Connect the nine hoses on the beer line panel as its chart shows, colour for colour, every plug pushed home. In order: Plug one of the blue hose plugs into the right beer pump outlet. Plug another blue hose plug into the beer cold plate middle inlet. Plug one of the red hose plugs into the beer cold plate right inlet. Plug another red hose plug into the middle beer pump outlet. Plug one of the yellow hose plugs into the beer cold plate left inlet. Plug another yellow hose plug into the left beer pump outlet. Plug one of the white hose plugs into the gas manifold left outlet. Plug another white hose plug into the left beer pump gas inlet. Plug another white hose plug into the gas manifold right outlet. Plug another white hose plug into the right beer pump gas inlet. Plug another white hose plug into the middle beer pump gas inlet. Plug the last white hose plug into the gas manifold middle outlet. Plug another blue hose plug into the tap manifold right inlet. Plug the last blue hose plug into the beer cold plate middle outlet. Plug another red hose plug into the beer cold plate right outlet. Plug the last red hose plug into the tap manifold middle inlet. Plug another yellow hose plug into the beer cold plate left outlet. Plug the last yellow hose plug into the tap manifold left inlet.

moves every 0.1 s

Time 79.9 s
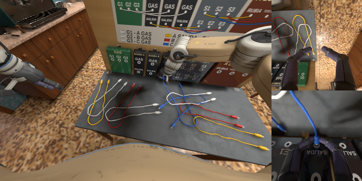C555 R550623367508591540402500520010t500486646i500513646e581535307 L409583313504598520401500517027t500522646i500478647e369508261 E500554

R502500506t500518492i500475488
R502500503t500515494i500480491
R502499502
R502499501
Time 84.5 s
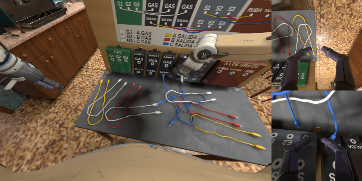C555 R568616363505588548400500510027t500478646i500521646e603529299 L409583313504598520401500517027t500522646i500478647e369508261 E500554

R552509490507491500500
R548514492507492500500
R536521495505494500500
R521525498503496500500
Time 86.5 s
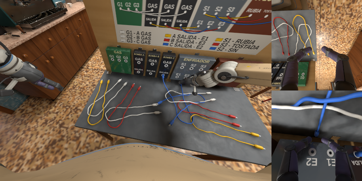C555 R589632362500582558400499501027t500478646i500521646e619543288 L409583313504598520401500517027t500522646i500478647e369508261 E500554

R498520504500504500500
R499515502
R501508500
R500502501
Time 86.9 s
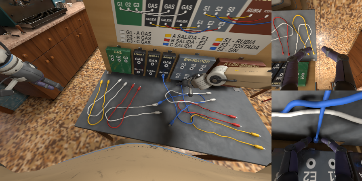C555 R588639364503582557400499506027t500478646i500521646e616547290 L409583313504598520401500517027t500522646i500478647e369508261 E500554

R500500503
R500499503
R501498502
R501498501
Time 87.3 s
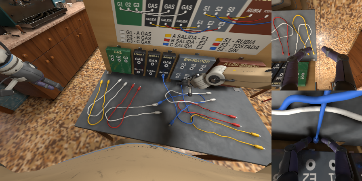C555 R589640365503582557400499506027t500478646i500521646e616547291 L409583313504598520401500517027t500522646i500478647e369508261 E500554

hold
hold
R500501499
R500502499
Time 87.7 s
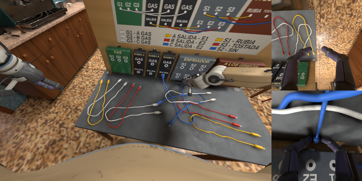C555 R589640366503582557400499506027t500478646i500521646e615548291 L409583313504598520401500517027t500522646i500478647e369508261 E500554

R500501499
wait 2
R500500499t500505500i500496501
R500500500
Rt500505500i500496500
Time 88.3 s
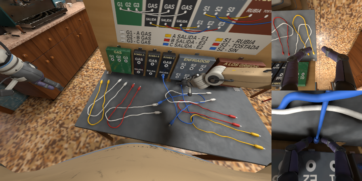C555 R589640366503582557400500506021t500481646i500519647e615548291 L409583313504598520401500517027t500522646i500478647e369508261 E500554

Rt500505500i500494500
Rt500505500
Rt500505500i500495500
Rt500505498i500492497
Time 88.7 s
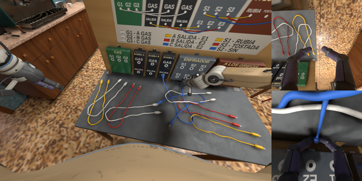C555 R589640366503582558400500506014t500484647i500515647e615548291 L409583313504598520401500517027t500522646i500478647e369508261 E500554

Rt500516492i500476488
Rt500526485i500463476
Rt500529483i500459472
Ri500460473
hold
R500499498
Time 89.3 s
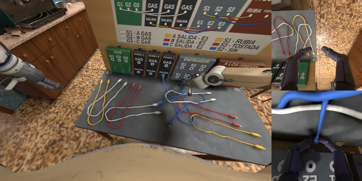C555 R589640366503582557400500506010t500487645i500513646e615548291 L409583313504598520401500517027t500522646i500478647e369508261 E500554

R499495492
R498489485
R498478481501501500500t500522489i500466480e511484493
R497469478502501500500t500517493i500473487e513481490
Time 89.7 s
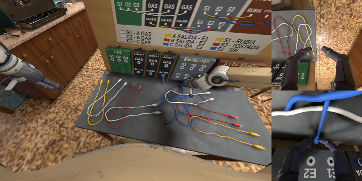C555 R588636361503581558400499507010t500487645i500513646e618545289 L409583313504598520401500517027t500522646i500478647e369508261 E500554

R499463475504503499500t500513495i500478490
R502463475506505499500t500517492i500474486
R504476489507505499500t500520490i500470483
R506493506505503499500t500523488i500466480
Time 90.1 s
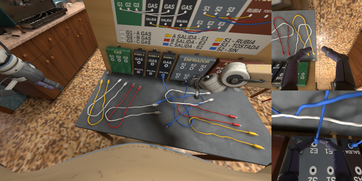C555 R588623353507577564401500512010t500486645i500513646e625539283 L409583313504598520401500517027t500522646i500478647e369508261 E500554

R505502512503502499500t500522489i500467481
R503503509t500516493i500475488
R501501504t500513495i500480491
hold
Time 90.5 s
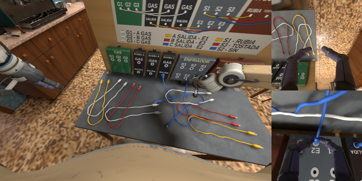C555 R590624357509575566401500514011t500486645i500513646e624541284 L409583313504598520401500517027t500522646i500478647e369508261 E500554

R500498499
hold
R500499500
hold
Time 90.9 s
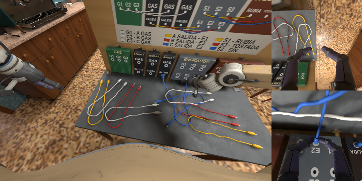C555 R590624358509575566401500514011t500486646i500513646e623541284 L409583313504598520401500517027t500522646i500478647e369508261 E500554

hold
hold
R502498504496499501500
R503498509492498501500
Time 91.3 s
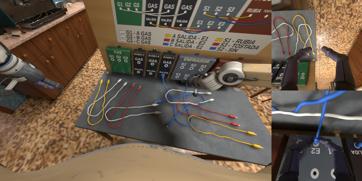C555 R590624359508577563401500513011t500486646i500513646e623540285 L409583313504598520401500517027t500522646i500478647e369508261 E500554

R502498510493499501500t500515493i500478489
R501499506t500518491i500474486
R501499503t500513494i500480491
R501499502
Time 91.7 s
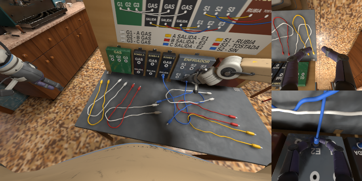C555 R591624362507580560401500512011t500486645i500513646e621539287 L409583313504598520401500517027t500522646i500478647e369508261 E500554

R501498502
hold
Rt500515494i500478490
R500499500t500518492i500474487
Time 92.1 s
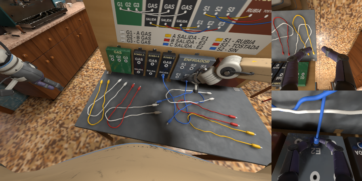C555 R591624362507580559401500512011t500486646i500513646e621539287 L409583313504598520401500517027t500522646i500478647e369508261 E500554

Rt500521490i500470483
Rt500523488i500466480
Rt500526486i500463477
R500498500t500528484i500460473
R501498502
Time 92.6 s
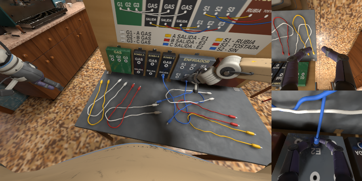C555 R591624362507580559401500512010t500487645i500513646e621539287 L409583313504598520401500517027t500522646i500478647e369508261 E500554

R501498504
R501498506
R501497507
R501497507
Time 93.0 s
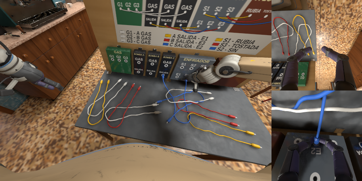C555 R591625364507580559401500512010t500487645i500513646e620540288 L409583313504598520401500517027t500522646i500478647e369508262 E500554

R501496507
R502496509
R502497511
R502497512
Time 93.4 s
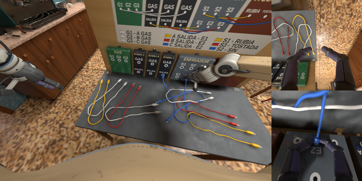C555 R591624366507581559401500512010t500487645i500513646e619540289 L409583314504598520401500517027t500522646i500478647e369508262 E500554

R502497511
R501496507
R501496506
R501497506
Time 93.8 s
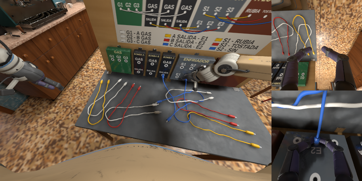C555 R592624366507581559401500512009t500487645i500513646e619540290 L409583314504598520401500517027t500522646i500478647e369508263 E500554

Re498496503
hold
hold
R500497503t500521489i500468482
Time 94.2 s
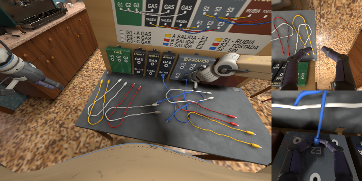C555 R592624366507581559401500512010t500487645i500513646e619539290 L409583314504598520401500517027t500522646i500478647e369508263 E500554

R500497500t500507497i500488496
Rt500499500i500501500
R500496500t500497500i500503500
R499489495t500496500i500505500
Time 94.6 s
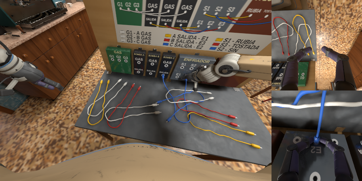C555 R591624365507580559401500513016t500483645i500516646e619539288 L409583313504598520401500517027t500522646i500478647e369508261 E500554

R498483488t500494500i500506500
R498480484
R498481485t500497501
R499486490
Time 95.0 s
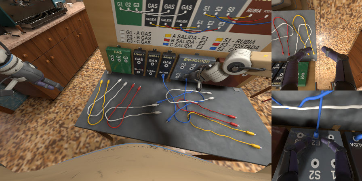C555 R590616360507580560401500512026t500478646i500521646e622535285 L409583313504598520401500517027t500522646i500478647e369508261 E500554

R499493495500500500500
hold
R500499498
hold
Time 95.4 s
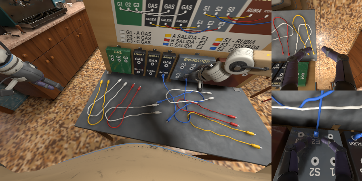C555 R590615359507580560401500512026t500478646i500521646e623534285 L409583313504598520401500517027t500522646i500478647e369508261 E500554

hold
R498498498498494500500
R496499497496488500500
R494499496494481500500
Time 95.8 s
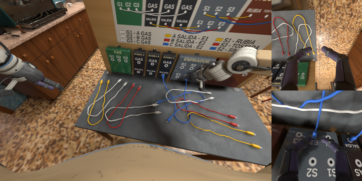C555 R589616358501582557400500501026t500478646i500521646e624534283 L409583313504598520401500517027t500522646i500478647e369508261 E500554

R492499494492476500500
R490498494491473499500
R489499494491471498500e494493506
R489499494491471497500e489492511
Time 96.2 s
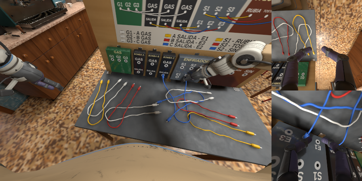C555 R585616356484588545406500466026t500478646i500521646e624532283 L409583313504598520401500517027t500522646i500478647e369508261 E500554

R489499494491471496500e483490516
R488499493491470495500
R488499494492471494500
R487499494493471493500
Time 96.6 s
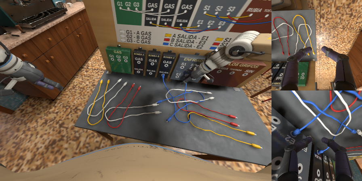C555 R579616353476595521433500426026t500478646i500521646e617528289 L409583313504598520401500517027t500522646i500478647e369508261 E500554

R488500493494471492500
R488501493495471491500e471499520
R488503495496472491500e470500519
R489510497497476492500e470505518
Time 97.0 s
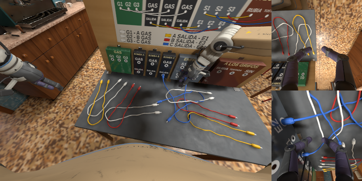C555 R574618351482598506468500405026t500478646i500521646e606526297 L409583313504598520401500517027t500522646i500478647e369508261 E500554

R493516499498481494500e475511515
R497516500499489496500
R500510500500495498500
R501505499
